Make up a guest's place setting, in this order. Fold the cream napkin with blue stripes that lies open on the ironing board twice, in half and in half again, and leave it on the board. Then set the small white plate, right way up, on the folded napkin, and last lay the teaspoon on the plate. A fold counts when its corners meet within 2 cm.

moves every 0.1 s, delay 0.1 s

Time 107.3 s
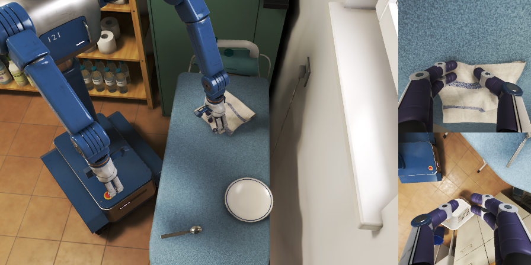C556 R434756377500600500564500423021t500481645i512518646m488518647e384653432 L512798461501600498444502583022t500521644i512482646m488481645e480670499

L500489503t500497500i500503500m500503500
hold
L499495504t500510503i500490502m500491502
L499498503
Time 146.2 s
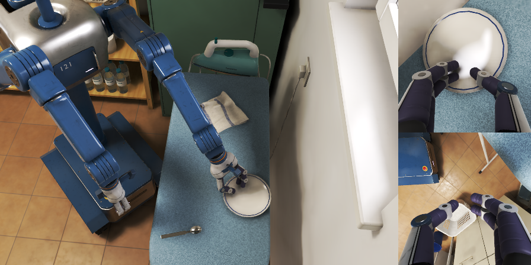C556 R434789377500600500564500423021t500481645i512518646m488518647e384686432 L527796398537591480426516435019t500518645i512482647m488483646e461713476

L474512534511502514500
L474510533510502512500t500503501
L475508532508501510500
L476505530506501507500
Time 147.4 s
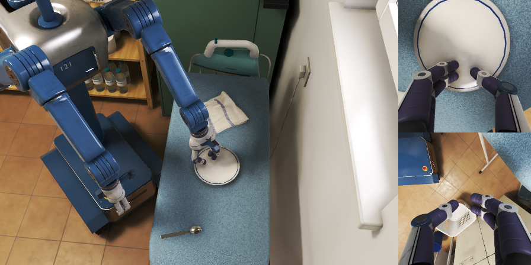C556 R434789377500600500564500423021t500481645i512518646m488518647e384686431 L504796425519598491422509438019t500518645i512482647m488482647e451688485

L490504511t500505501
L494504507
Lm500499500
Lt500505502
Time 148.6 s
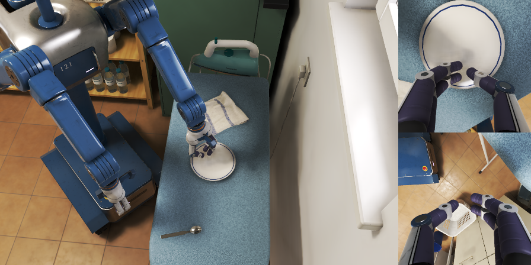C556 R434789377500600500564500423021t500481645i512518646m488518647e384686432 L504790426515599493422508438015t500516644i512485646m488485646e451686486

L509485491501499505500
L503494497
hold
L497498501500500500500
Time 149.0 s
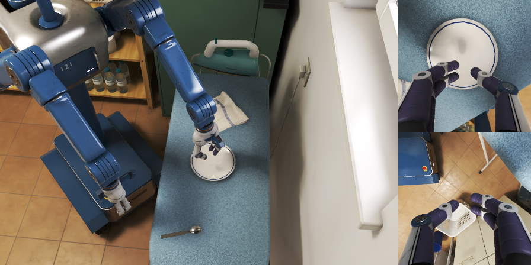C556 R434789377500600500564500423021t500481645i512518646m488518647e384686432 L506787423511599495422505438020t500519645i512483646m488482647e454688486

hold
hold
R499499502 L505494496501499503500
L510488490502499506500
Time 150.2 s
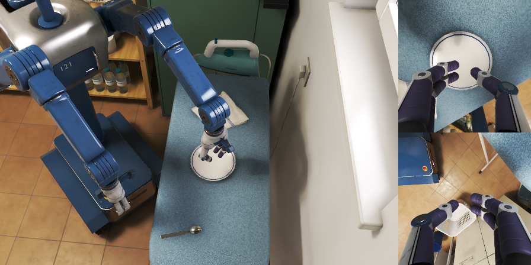C556 R434789377500600500564500423021t500481645i512518646m488518647e384686432 L511782418502600498423501436020t500519645i512482646m488482647e460696484

Lt500541503i500462503m500461503
Lt500567491i500436494m500436494
Lt500564482i500430481m500431481
Lt500546478i500455483m500456483
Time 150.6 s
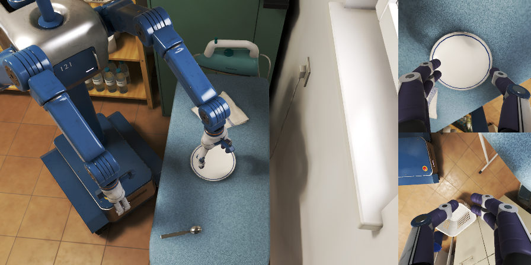C556 R434789377500600500564500423021t500481645i512518646m488518647e384686432 L511782418503600498423501436126t500578642i512426645m488425645e460696484

Lt500524484i500472483m500472483
Lt500511491
Lt500508493
Lt500505495
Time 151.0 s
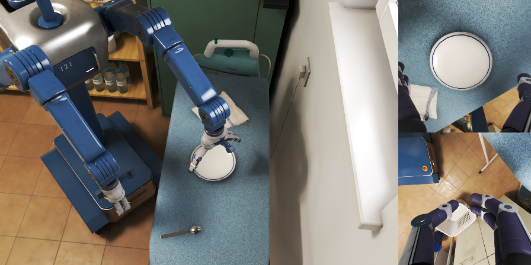C556 R434789377500600500564500423021t500481645i512518646m488518647e384686432 L511782418503600498423501436126t500599628i512399629m488398629e460696484

L497501504t500503497
L497504505t500501499
L497509506
L497513507501500501500
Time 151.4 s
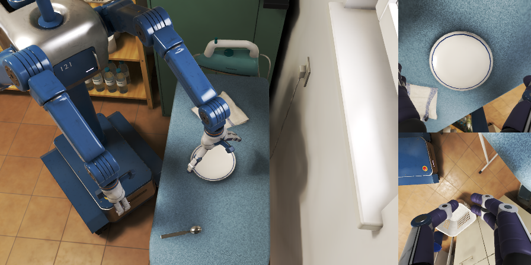C556 R434789377500600500564500423021t500481645i512518646m488518647e384686432 L511784419502600498423501436126t500602626i512398629m488398629e460697484

L497517508
L498521508501500501500
L498521507
L498519506
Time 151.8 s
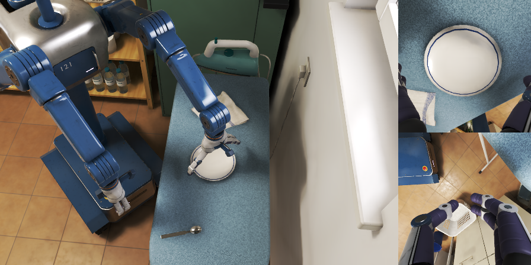C556 R434789377500600500564500423021t500481645i512518646m488518647e384686432 L511793421501600500423501436126t500602626i512398629m488398629e462700483

L498516505500500501500
L498511504
L497508503500500500500
L497505502
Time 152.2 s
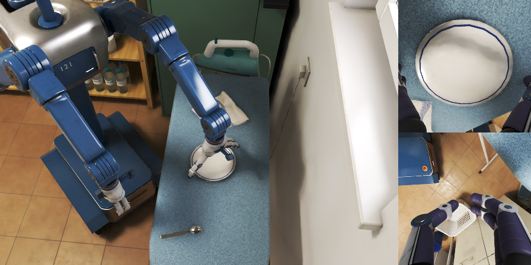C556 R434789377500600500564500423021t500481645i512518646m488518647e384686432 L511799421500600500423500436126t500602626i512398629m488398629e463703483

L497503502
hold
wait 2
Lt500491508i500511506m500511506
L498499503t500488510i500513508m500513508
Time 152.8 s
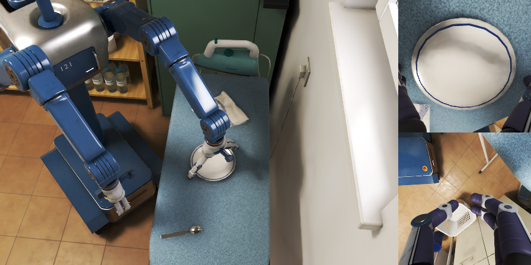C556 R434789377500600500564500423021t500481645i512518646m488518647e384686432 L511800421500600500423500436126t500602626i512398629m488398629e463704482

Lt500488510i500513509m500512508
Lt500488509i500512508m500512508
Lt500489508i500513509m500513509
Lt500499500i500502501m500502501
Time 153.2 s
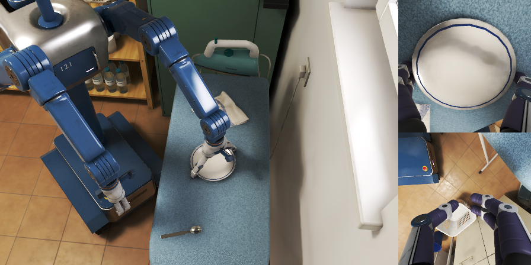C556 R434789377500600500564500423021t500481645i512518646m488518647e384686432 L511800421500600500423500436126t500588637i512413638m488413639e463704482

Lt500491504i500508503m500507503
Lt500479508i500516506m500515505
Lt500470511i500524509m500523508
hold
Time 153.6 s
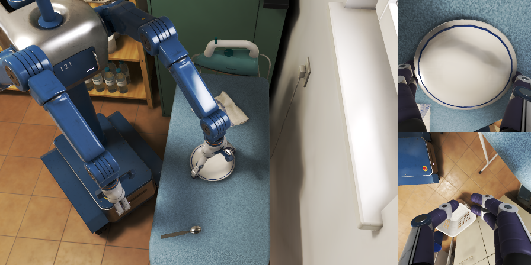C556 R434789377500600500564500423021t500481645i512518646m488518647e384686432 L511800421500600500423500436126t500585639i512416640m488416640e463704482

Lt500470510i500524508m500523508
hold
hold
L498498503
L497496503
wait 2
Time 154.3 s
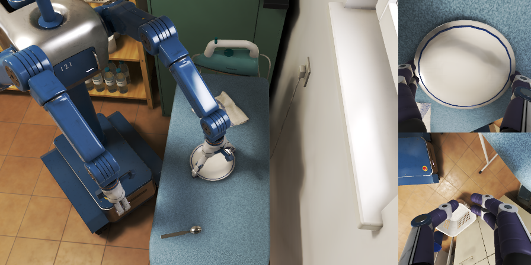C556 R434789377500600500564500423021t500481645i512518646m488518647e384686432 L511799421500600500423500436126t500585639i512416640m488416640e463703482

L498497503
hold
hold
L497497503
L497494503
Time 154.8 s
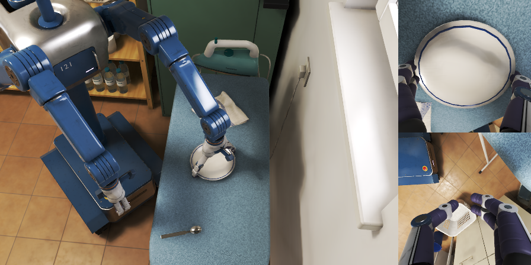C556 R434789377500600500564500423021t500481645i512518646m488518647e384686432 L511799421500600500423500436126t500585639i512416640m488416640e463703482

L497491503
L497489503
L497485503
L497481503
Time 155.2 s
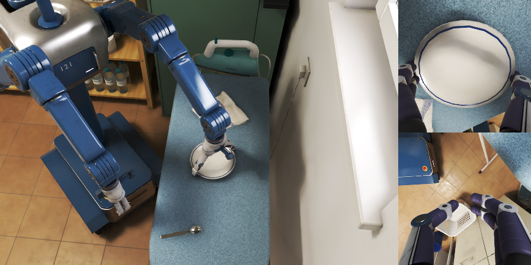C556 R434789377500600500564500423021t500481645i512518646m488518647e384686432 L511796421500600500423500436126t500584639i512416640m488416640e463702483

L497479503
L497481504
L497489504
L497495503
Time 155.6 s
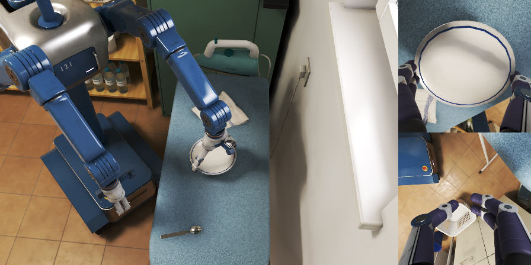C556 R434789377500600500564500423021t500481645i512518646m488518647e384686432 L511788421500600500423500436126t500584639i512416640m488416640e462697484

L497499503
hold
L497499504
L498498507
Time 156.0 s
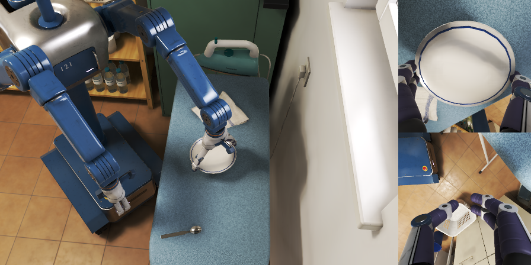C556 R434789377500600500564500423021t500481645i512518646m488518647e384686432 L511788421500600500423500436126t500584639i512417640m488416640e462697484

L500498512
L502498520
L503497527
L504497534
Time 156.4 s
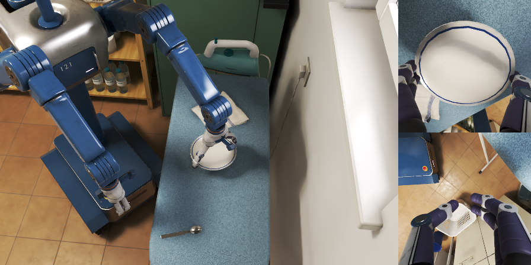C556 R434789377500600500564500423021t500481645i512518646m488518647e384686432 L512788427500600500423500436126t500584639i512417640m488416640e463692489

L506497539
L506497540
L506497542
L506497542i500524508m500524508
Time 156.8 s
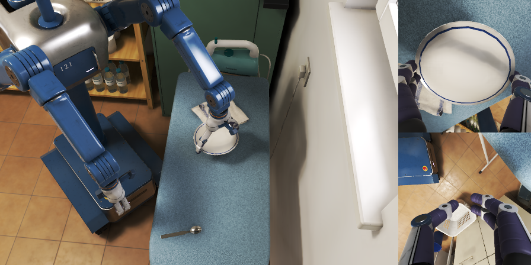C556 R434789377500600500564500423021t500481645i512518646m488518647e384686432 L515787443500600500423500436126t500584640i512417640m488416640e466684500

L506498542
L507498542t500468509i500527509m500527509
L507499541t500517496i500487498m500487498
L506501538
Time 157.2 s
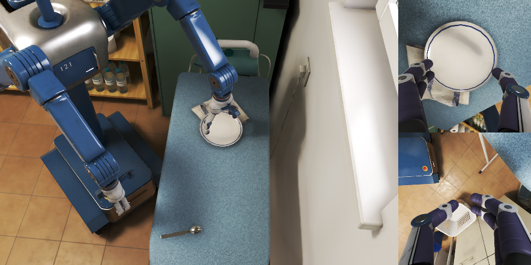C556 R434789377500600500564500423021t500481645i512518646m488518647e384686432 L518787460500600499423499437094t500553650i512442649m488442649e472679516

L503501523t500524493
L500500510m500493497
hold
L499499502
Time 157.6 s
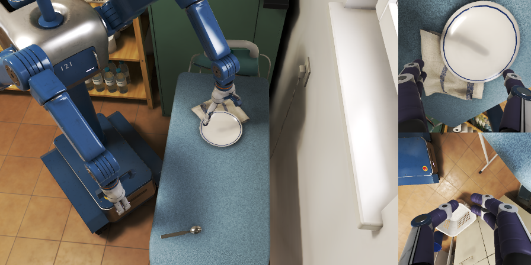C556 R434788377500600500564500423021t500481645i512518646m488518647e384686432 L519788467500600499423499437126t500578644i512423645m488423645e474679521

hold
R498499503 L498499503500500500500
hold
L499499502t500504498i500496497m500496497
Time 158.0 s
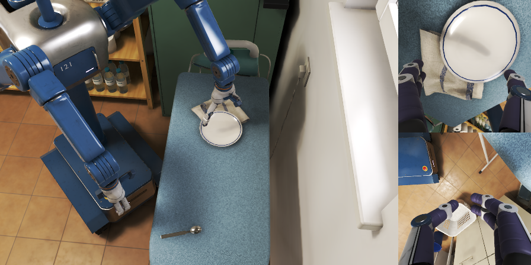C556 R434789377500600500564500423021t500481645i512518646m488518647e384686432 L519788467500600500423500437126t500579643i512422645m488422645e474679521

L499499501500502500500t500516489i500484489m500483489
L499499501500504500500t500522483i500476484m500476484
L499499501500507500500
L499498499500510499500
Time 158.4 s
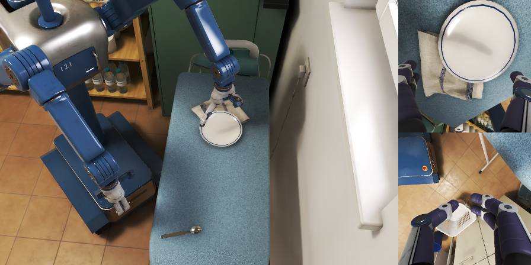C556 R433789377500600500564500423021t500481645i512518646m488518647e384686432 L519788467500600500420500440126t500595632i512405634m488405634e474679520

L499498498500513499500
L499498497500515500500
L499498496500516500500
L499498496500517500500
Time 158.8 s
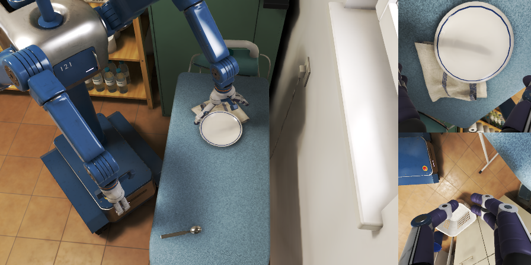C556 R433789377500600500564500423021t500481645i512518646m488518647e384686432 L518787464500600500409500458126t500601626i512398629m488399630e473679518

L499498497500517500500
L499498497500517499500
L499498496500517499500
L499498496500517500500
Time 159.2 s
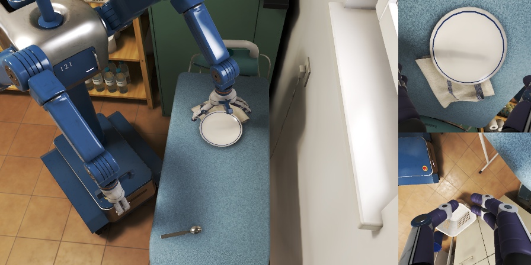C556 R433789377500600500564500423021t500481645i512518646m488518647e384686432 L518787462501600500401501483126t500601626i512398629m488399630e472680515

L499498496500516500500
L499498496500517500500
L499498497500516500500
L499498497500516499500
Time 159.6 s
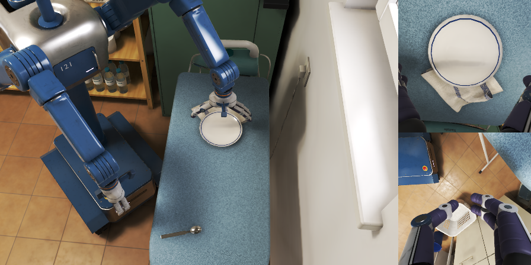C556 R433789377500600500564500423021t500481645i512518646m488518647e384686432 L518787459500600500400500506126t500601626i512398629m488399630e471680513

L499498497500514499500
L499499498500512500500
L499499499500508500500
L499499500500505500500
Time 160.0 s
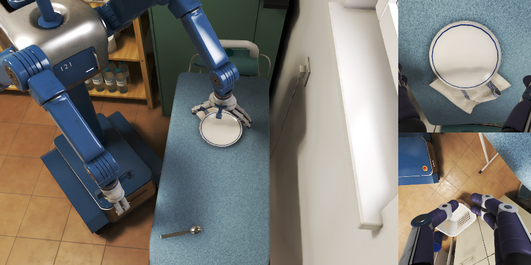C556 R433789377500600500564500423021t500481645i512518646m488518647e384686432 L518786457501600500404501527126t500602626i512398629m488399630e471680511

hold
hold
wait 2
L499502503
L499506503
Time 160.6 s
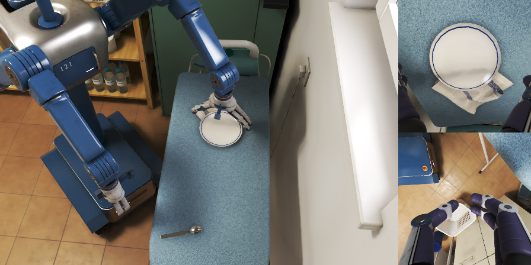C556 R433789377500600500564500423021t500481645i512518646m488518647e384686432 L518786456500600500405501532126t500602626i512398629m488399630e471681510

L499511502
L499514502
L499517502
L499518502
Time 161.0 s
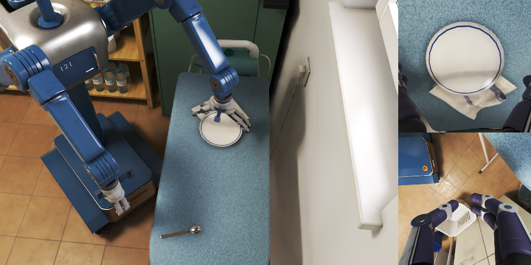C556 R433789377500600500564500423021t500481645i512518646m488518647e384686432 L518791456500600500405500532126t500602626i512398629m488399630e472683509

L499515502
L499511502
L499507503
L499504503
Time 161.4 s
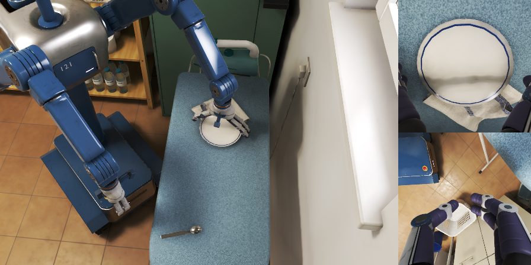C556 R433789377500600500564500423021t500481645i512518646m488518647e384686432 L518798456500600500405500532126t500602626i512398629m488399630e473686507

hold
L499499502
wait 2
Lt500494505i500507504m500507504
Lt500488510i500513508m500513508
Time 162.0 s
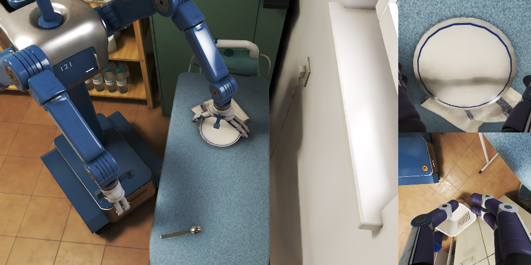C556 R433789377500600500564500423021t500481645i512518646m488518647e384686432 L518799456500600500405500532126t500601626i512398629m488399630e474687506

Lt500488510i500513508m500513508
Lt500489509i500512508m500512508
Lt500490508i500513509m500512509
Lt500489507
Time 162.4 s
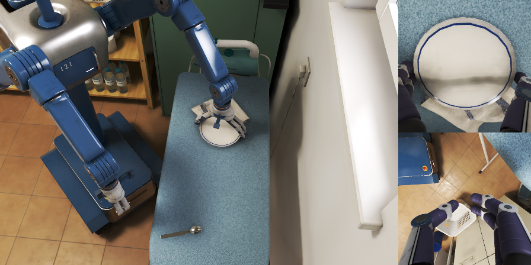C556 R433789377500600500564500423021t500481645i512518646m488518647e384686432 L518799456500600500405501532126t500590636i512412637m488412638e474687506

Lt500495502i500503501m500505502
Lt500484506i500511503m500513504
R500499502 Lt500472510i500521507m500523507
Lt500471510i500522508m500524508
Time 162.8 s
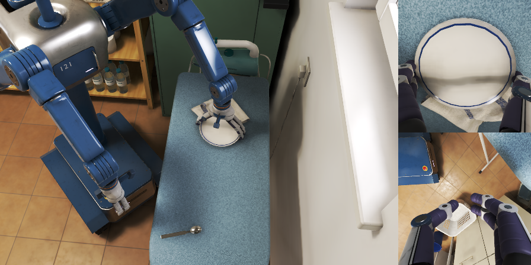C556 R433789377500600500564500423021t500481645i512518646m488518647e384686432 L518799456501600500405501532126t500586638i512416640m488415640e474687506

Lt500470510i500523508m500525509
Lt500471510m500525509
Li500524509m500526509
hold
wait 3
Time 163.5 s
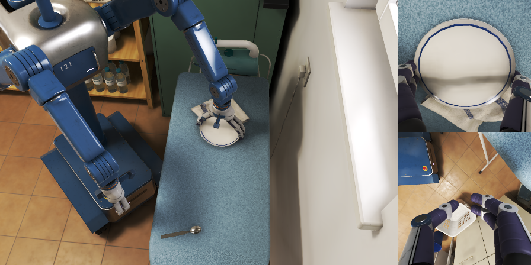C556 R433789377500600500564500423021t500481645i512518646m488518647e384686432 L518799456501600500405501532126t500585639i512416640m488415640e473687506

hold
L499498503
L499495503
L500490504500501500500
L500487506500503500500
L500490512500506500500t500468510i500526509m500526509
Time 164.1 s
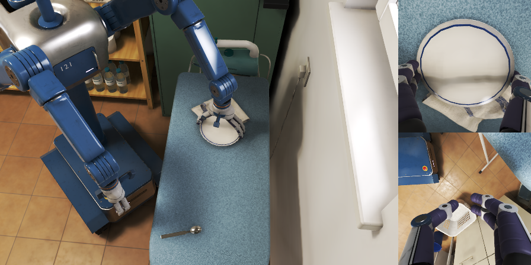C556 R434789377500600500564500423021t500481645i512518646m488518647e384686432 L518797457501600499405501532126t500582640i512419642m488419641e473685507

L502493518501508500500t500514497i500490498m500488498
L503494525501512500500t500523494i500484496m500483496
L502496524500511500500
L500498514500506500500t500508496
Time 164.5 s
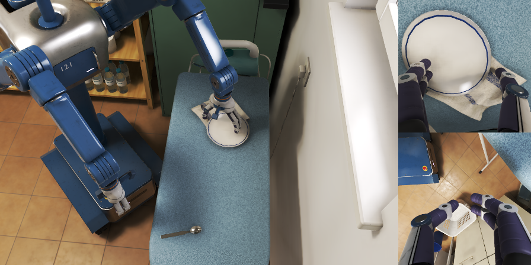C556 R434789377500600500564500423021t500481645i512518646m488518647e384686431 L519794464500600499411501546126t500576645i512426646m488426646e475682517

Lt500501499
hold
R498500501 L498499501500500500500t500499501
L499496502500502500500t500511493i500488492m500488492
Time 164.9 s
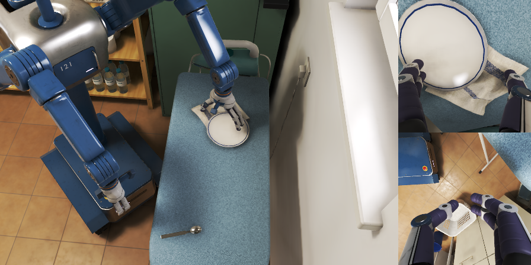C556 R434789377500600500564500423021t500481645i512518646m488518647e384686431 L519794465500600499413501549126t500579643i512422645m488423645e475682518

L500493502500505500500t500523483i500475484m500475484
L500489501500511500500
L501487499501517500500t500514488
L502487498501522499500
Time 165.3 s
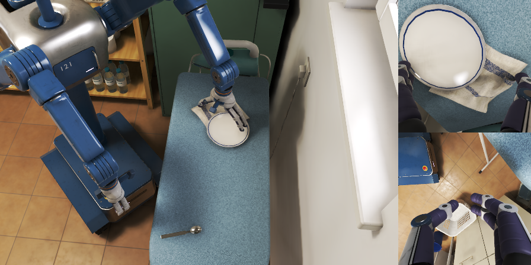C556 R433789377500600500564500423021t500481645i512518646m488518647e383686431 L519790465500600499420501560126t500599629i512400631m488401631e474681517

L502489498501527500500
L501492499501530500500
L501495499500531500500
L501497499500531500500
